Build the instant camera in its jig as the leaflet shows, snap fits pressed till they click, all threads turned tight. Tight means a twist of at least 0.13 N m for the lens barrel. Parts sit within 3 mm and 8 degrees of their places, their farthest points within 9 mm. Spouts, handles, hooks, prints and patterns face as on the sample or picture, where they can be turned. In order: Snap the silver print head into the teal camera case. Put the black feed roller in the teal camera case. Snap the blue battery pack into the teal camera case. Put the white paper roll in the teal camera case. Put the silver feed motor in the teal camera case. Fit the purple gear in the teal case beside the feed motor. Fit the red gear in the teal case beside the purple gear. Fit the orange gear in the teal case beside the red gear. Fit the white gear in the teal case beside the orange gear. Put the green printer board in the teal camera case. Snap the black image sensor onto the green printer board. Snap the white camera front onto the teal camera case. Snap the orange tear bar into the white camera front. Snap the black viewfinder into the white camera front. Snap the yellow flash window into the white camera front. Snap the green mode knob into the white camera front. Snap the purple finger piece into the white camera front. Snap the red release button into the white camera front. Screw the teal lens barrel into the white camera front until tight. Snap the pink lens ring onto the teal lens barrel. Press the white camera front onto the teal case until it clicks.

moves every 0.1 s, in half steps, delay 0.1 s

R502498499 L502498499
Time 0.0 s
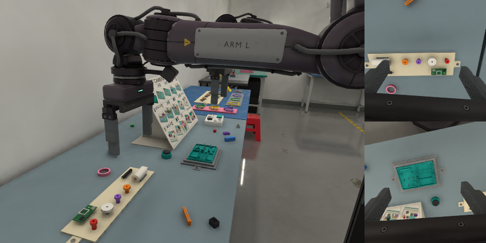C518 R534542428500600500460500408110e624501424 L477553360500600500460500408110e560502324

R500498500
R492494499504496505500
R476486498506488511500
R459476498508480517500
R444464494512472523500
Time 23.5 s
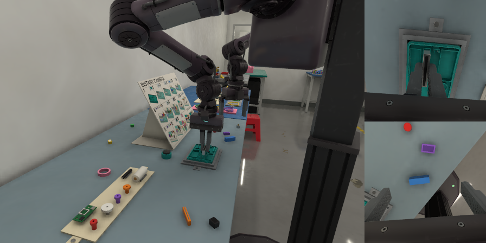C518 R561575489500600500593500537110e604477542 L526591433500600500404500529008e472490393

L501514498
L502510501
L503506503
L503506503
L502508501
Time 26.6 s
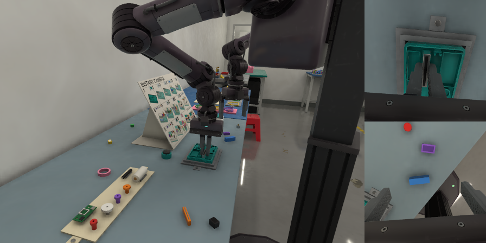C518 R561575489500600500593500537110e604477542 L526595434500600500404500530008e473493393

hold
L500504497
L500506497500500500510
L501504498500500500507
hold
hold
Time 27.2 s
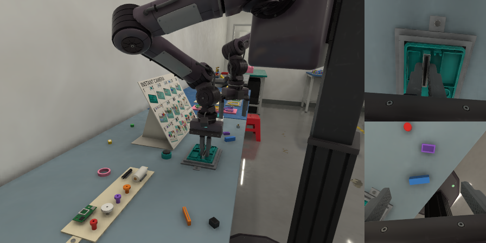C518 R561575489500600500593500537110e604477542 L526596434500600500404500530009e473493393

hold
hold
L501498498
L500488497e497488503
L498474499e493482499
L494460495e491476492
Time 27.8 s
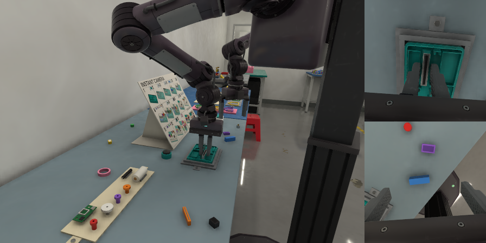C518 R561575489500600500593500537110e604477542 L525594434500600500404500530015e473492394

L485454490e487468481
L464462481e483464458
L446476471500500500497e483464436
L427490463e485466415
L414498457e492468403
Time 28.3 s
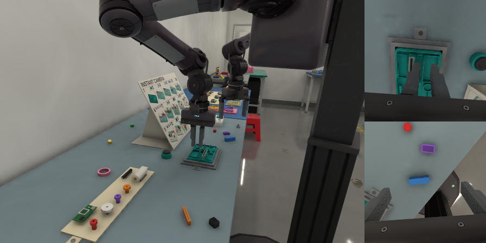C518 R561575489500600500593500537110e604477542 L516585429500600500405500530015e469484385

L408500455e499468403
L408498455e509474411
L408500455e512476422
L408500455e515478432
L408498458502500501500e518484440
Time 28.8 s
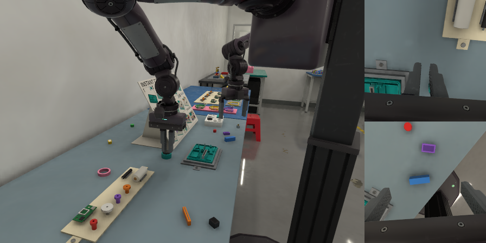C518 R561575489500600500593500537110e604477542 L490585417500600500404500530012e470476359

L409500456e517486452
L411500457
L419500459
L437510469
L455520479
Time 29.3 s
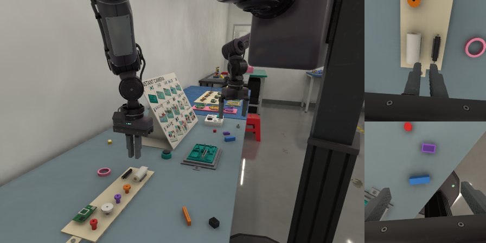C518 R561575489500600500593500537110e604477542 L466585405500600501404500529012e475472346

L478520489
L493516496e500518503
L501508498e500514503
hold
hold
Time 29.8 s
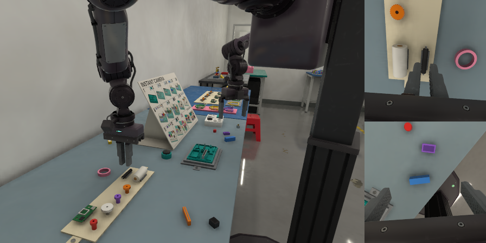C518 R561575489500600500593500537110e604477542 L461590403500600500404500530012e475475346

hold
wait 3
L503498503
hold
hold
hold
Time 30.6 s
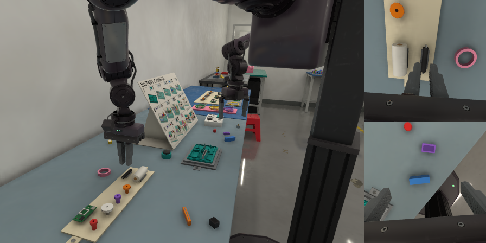C518 R561575489500600500593500537110e604477542 L461590404500600500404500530012e475475346

L503512500
L503524500
L503532500
L502534501
L504528501
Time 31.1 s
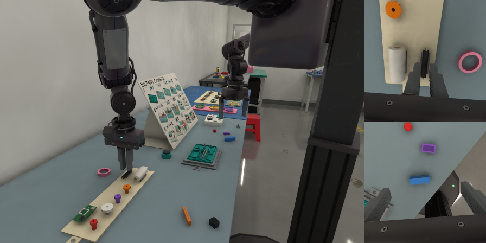C518 R561575489500600500593500537110e604477542 L461595404500600500404500530012e474477348

L503516500
L503506500
hold
L503500500500502500487
hold
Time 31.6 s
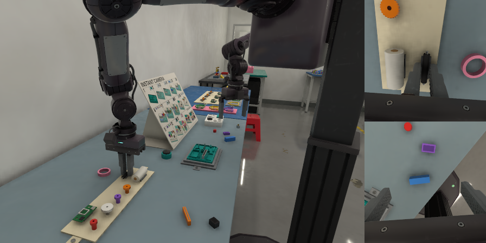C518 R561575489500600500593500537110e604477542 L462599404500600500405500530012e474479350

L501500498500500500500
hold
hold
hold
L501498498
L501488498
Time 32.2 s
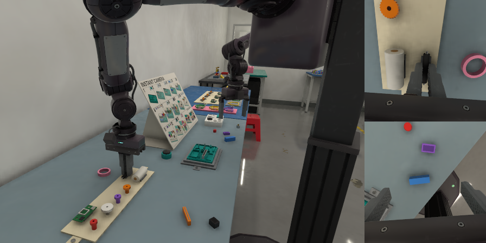C518 R561575489500600500593500537110e604477542 L462599404500600500405500530008e474479350

L502474501
L503456503
L509444502
L524448509500500497500
L543460520498500493500
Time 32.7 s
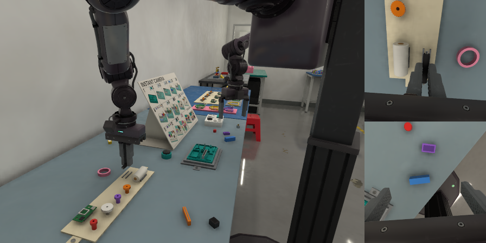C518 R561575489500600500593500537110e604477542 L464588405501600500405501530008e475475345

L563476534496500489500e485494531
L579488542494500485500
L590494545493500484500
L597498546494500482500
L598498547494500482500
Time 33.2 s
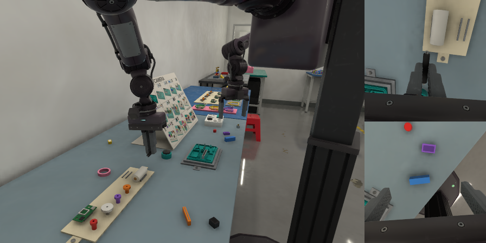C518 R561575489500600500593500537110e604477542 L482584415513599496405513530008e472475354

L597498546495500481500e485514568
L597496546495500481500
L595496548494500482500
L592498545496500483500
L585500542497500485500
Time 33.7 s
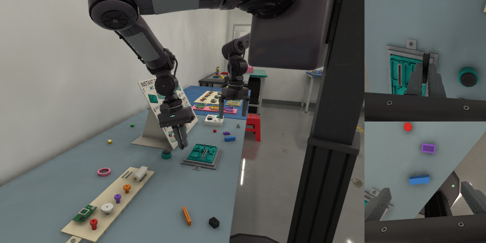C518 R561575489500600500593500537110e604477542 L509584428529595490409531528008e468481372

L567508532498500490500
L546518523499500494500
L524522512
L507518504
L501510498
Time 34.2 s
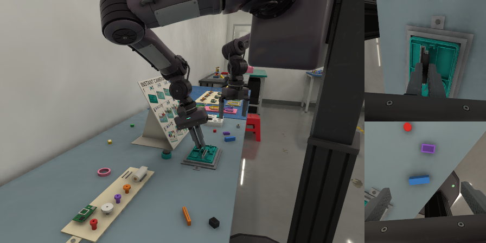C518 R561575489500600500593500537110e604477542 L522588435536593489412537528008e470488384

hold
hold
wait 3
L500500497
L498500496
hold
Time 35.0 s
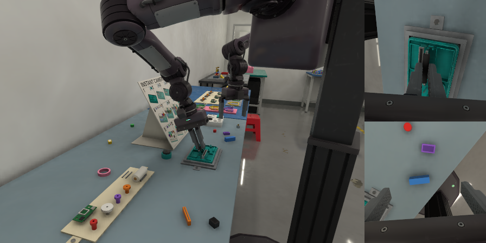C518 R561575489500600500593500537110e604477542 L522589435536593489412537528008e470489384

L501498498
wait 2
L501506498
L503512497
L503514497
L501514498
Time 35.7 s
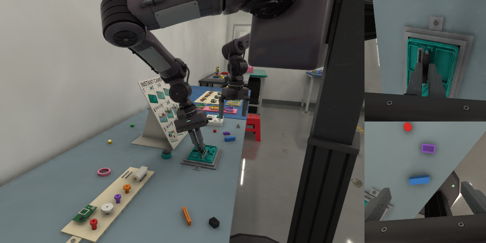C518 R561575489500600500593500537110e604477542 L522590435536593489412537528008e470490384

L501512498e503502513
L503510500
L502508501
L502506501
L501502498
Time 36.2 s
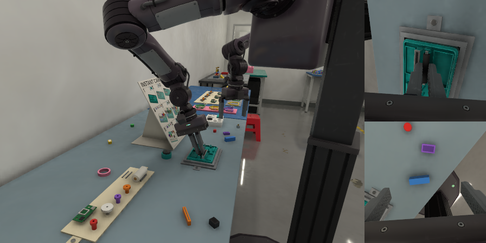C518 R561575489500600500593500537110e604477542 L522593435536593489412537528008e471490385

L501502496
hold
L500502497
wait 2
L501500498499500502510
L501500498499500502506
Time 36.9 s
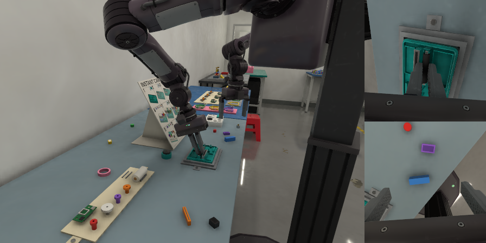C518 R561575489500600500593500537110e604477542 L522594435536593489412538528008e471490385

hold
hold
hold
hold
R501504496500500500460 L500494497
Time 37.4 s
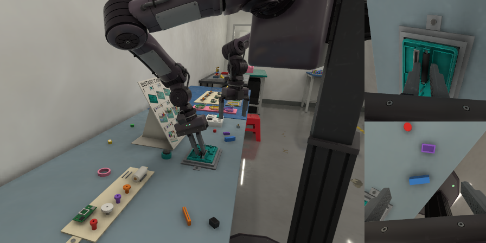C518 R561575489500600500593500537110e604477542 L522594435536593488411537528014e471490386

R499512492500500500460 L500482497
R497526485500500500460 L495468493502504501500
R495540478 L486458486502510501500
R495546475502500501464 L471460476503526505540
R493542476 L452472463505544509540
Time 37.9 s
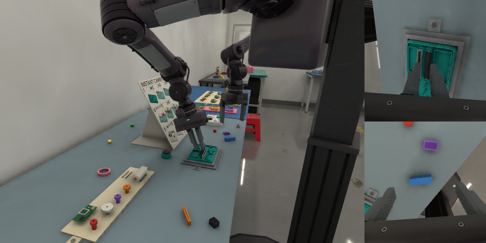C518 R560582486500600500593500537080e598483541 L520586433534593487413536533014e469485383

R496534483 L440484456505556512540
R499522492 L436494452508560512540e493460486
R501512496 L436496452511562512540e495462475
R503504497500500500500 L435496454511564512536
R501500498 L436496455512564510500
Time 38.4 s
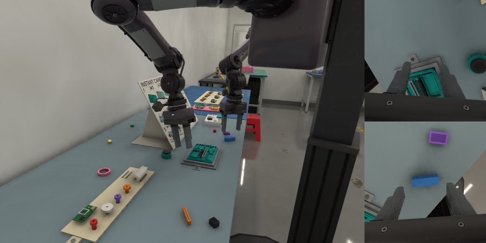C518 R559589483500600500593500537066e595487539 L502583421514597482441523577059e467475376

L436496455515564507500
L438496456515562504500e513494415
L439498457515562504500e520498410
L439498457516564503500e531502403
L439496457516564500500
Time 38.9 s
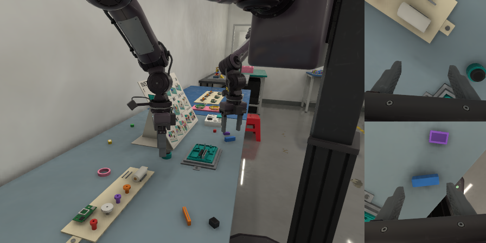C518 R559589483500600500593500537066e595487539 L485583409501600492495508600073e472472352

L445502460513552500500
L454512467508534499500
L471518479503518500500
L486518491e502512494
L497514497
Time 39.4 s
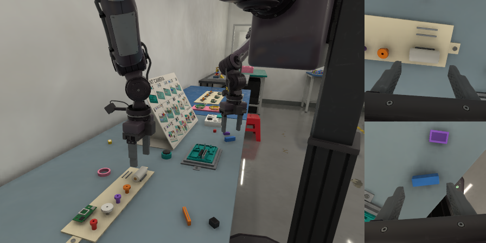C518 R559589483500600500593500537066e595487539 L472585400500600500529500596073e478473340

L503506500500500500500
hold
L503498500
hold
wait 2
R503500503 L504498501
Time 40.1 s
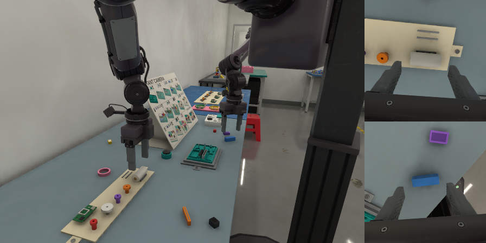C518 R559589483500600500593500537066e595487539 L472587400500600500529500596073e478474340

hold
hold
hold
R503512500500498500500
R503526500500496500500
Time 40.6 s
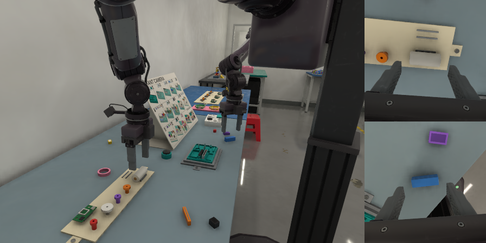C518 R560590483500600500593500537066e595487539 L472587400500600500529500596073e478474340

R503534500500494500500
R502536501
R502530501
R502518501
R503508500
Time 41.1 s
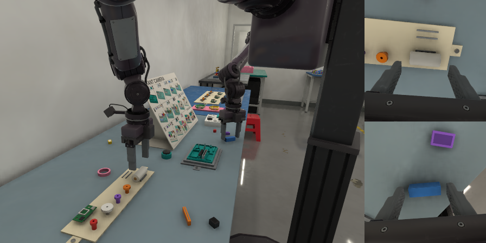C518 R560599483500600500592499540066e595491538 L472587401500600500529500596073e478474340

Re493496499
hold
R501498498500498500460
R503498500500500500460
R502498501500500500460
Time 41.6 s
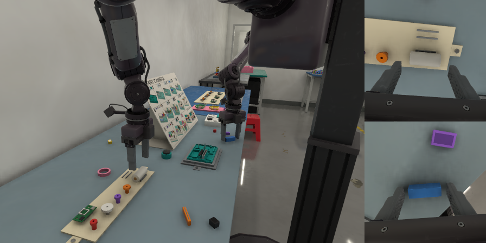C518 R560599483500600500592499540066e594491538 L472587400500600500529500596073e478474340

hold
R501500498
R501500498499500502460
R503500500499500502490
R504500501500500500490
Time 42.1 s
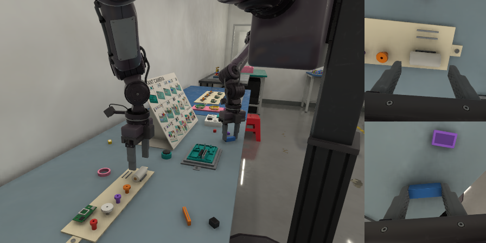C518 R559599483500600500592500540049e594491538 L472587400500600500529500596073e478474340

R503498500500500500490
R503488500
R501474498
R496460492500496500500
R490452481501488498500
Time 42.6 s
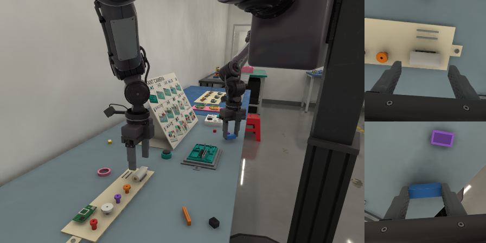C518 R560595483500600500591500541049e595489538 L472587401500600500529500596073e478474340

R483456468501482498500
R477464455500476500500
R469474443500470500500
R464484434500466500500
R462490430500464500500e413506451
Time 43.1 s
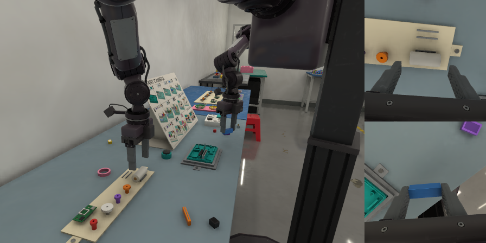C518 R551585469501600500578499563049e577488532 L472587401500600500529500596073e478474340

R462494430500464500500e418504448
R462496430499466502500e428506443
R463496428499466502500e428492440
R464494431500464500500e425478433
R462494433500464500500e435482431
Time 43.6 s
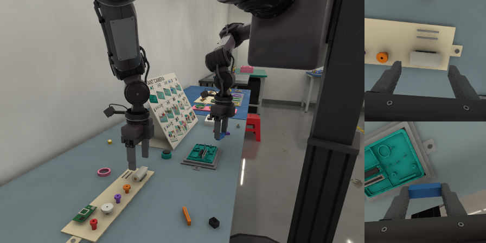C518 R540584449501600500552499585049e555487515 L472587401500600500529500596073e478474340

R462494430499466502500
R464496431499470502500
R471506445499478502500
R479518459500488500500
R489520478
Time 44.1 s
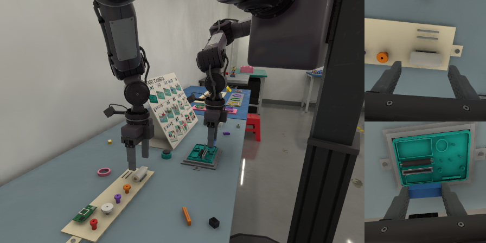C518 R531585433501600500530499595049e545488499 L472587400500600500529500596073e478474340

R496516492
R501510498499500502500
hold
hold
hold
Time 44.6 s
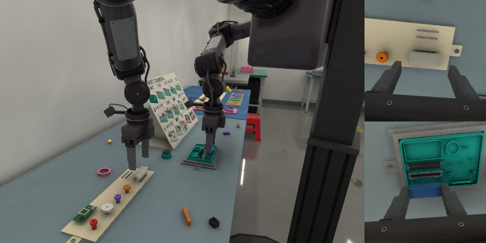C518 R530588432500600500530500595049e545489498 L472587401500600500529500596073e478474341

R500504503
R499512504
R500518503
R502520501
R506516499
R506510499
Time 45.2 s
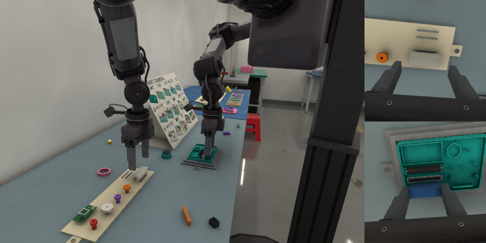C518 R530592432500600500530500595049e545491497 L472587400500600500529500596073e478474340

R506506499
R506506499
R503508500
R503508500
hold
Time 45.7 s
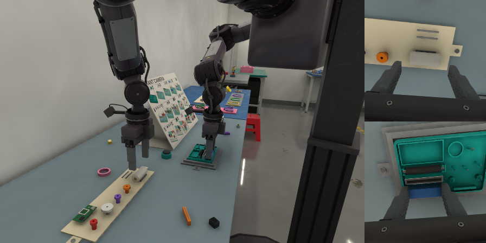C518 R530594432500600500530500595049e545493497 L472587400500600500529500596073e478474340

hold
R503508500
R502516501
R502522501
R502528501
hold
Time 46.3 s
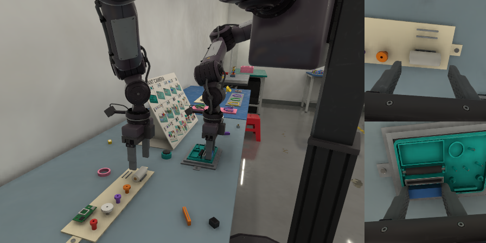C518 R530595432500600500530500595049e545493496 L473587400500600500529500596073e478474341

hold
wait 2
R502516501
R502506501
R502500501
R503494500
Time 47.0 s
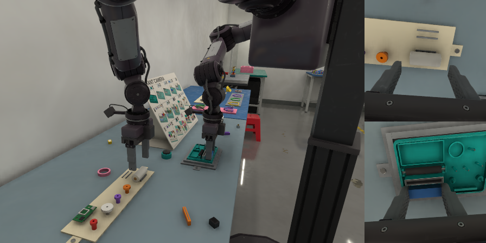C518 R530595432500600500530500595049e545493497 L472587400500600500529500596073e478474340

hold
R504494501
hold
hold
R503498500502500501500
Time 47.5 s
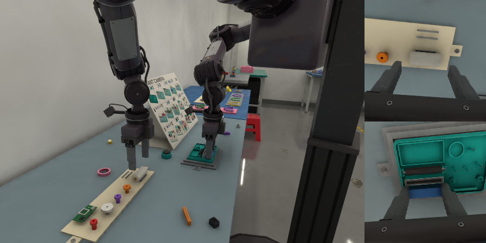C518 R531594432500600500530500595049e545492497 L472587400500600500529500596073e478474340

L503504500
L503516500
L503528500
L502536501
R502500501 L503536500
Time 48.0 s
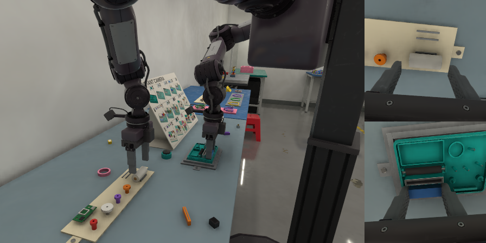C518 R531594432500600501530499595049e545492497 L472590400500600500529500596073e477475342

R502504501 L503526500
R503504500 L503514500
hold
R503500500 L503500500
R503500500500500500510 L503500500500502500480
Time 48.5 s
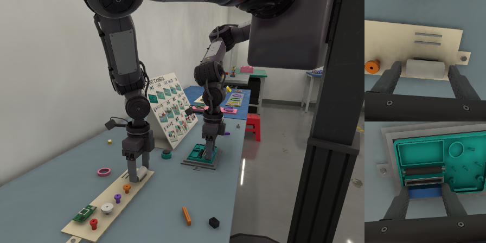C518 R530595432500600501530499595049e545493496 L472597400500600500529500596073e476477345

R502500501500500500506
hold
hold
hold
R503498500
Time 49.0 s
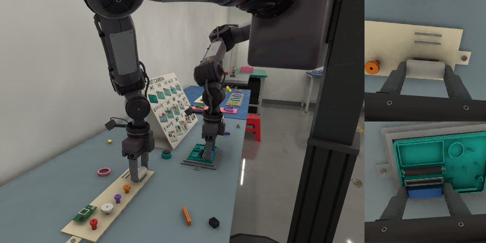C518 R530595432500600501530500595055e545493496 L472597400500600500530500595056e476477345

hold
R503488500
R503474500 L502496501
R506462508500502500500 L502488501
R512456523500506500479 L503476500
R522462542499514502500 L509464505
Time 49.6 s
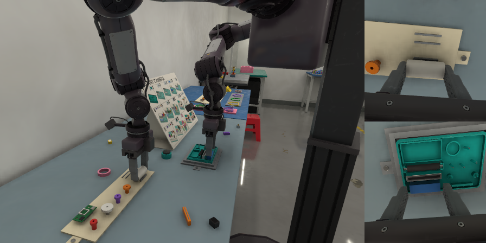C518 R531590433500600501530499595055e545490498 L472596400500600500530500595056e476477344

R534476562500522500500 L518454512
R541490570500528500500 L534456525
R539498572500534500500 L545466537
R538500570500538500500e550490562 L560478547
R538500570500538500500 L571486556
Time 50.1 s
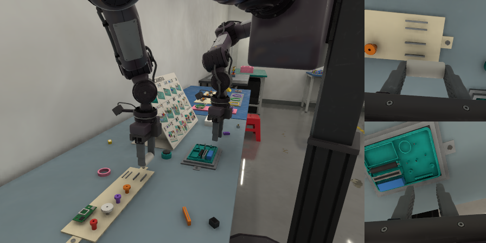C518 R539584449500600500551500586034e555487515 L479586405500600500530500595056e476475344

R539500572500536500500 L577492561e470510574
R538500570500536500500 L580494563e473514586
R538498570501536498500 L580492563e479520592
R538498570501536498500 L581492562e485522594
R539500569500538500500 L577494558e494522599
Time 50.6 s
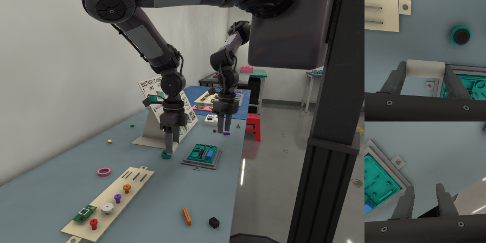C518 R549584469500600500578500563034e573484531 L499583422500600500530500595056e469479364

R539500569500538500500 L572496554e501520597
R538500570500536500500 L560504547
R538498570500536500500 L543516533
R536498569500538500500 L524520518
R538500567500538500500 L509518505
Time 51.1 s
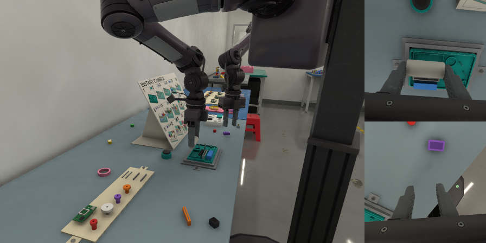C518 R560584490500600500596500527034e603479542 L517585437500600500530500595056e470486389

R538500567500536500500 L501510498
R538498567501536498500
R536498569502538501500e573482490
R535498571502538501500
R539500572500534500500
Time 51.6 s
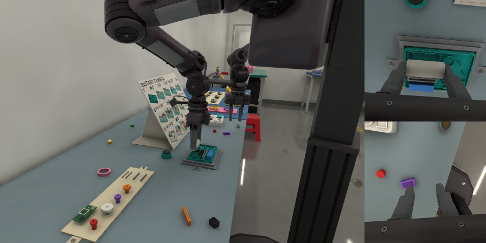C518 R570584508500600500600500495034e623475542 L517587437500600500530500595056e470487389

R540500574500532500500
R536508566500522500500
R528516551501512498500
R517520530
R507518511
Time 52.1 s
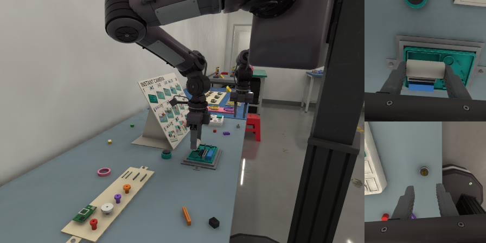C518 R579586526500600500596500471034e639473537 L517587437500600500530500595056e470487389

R502512501
hold
hold
R501498496
hold
hold
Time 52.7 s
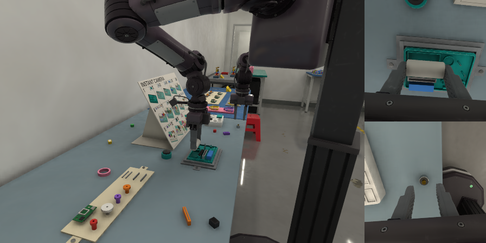C518 R580589528500600500596500470034e638474538 L517587437500600500530500595056e470487389

R499498494 L500500497
hold
L501500496
R500498497
hold
L498502496
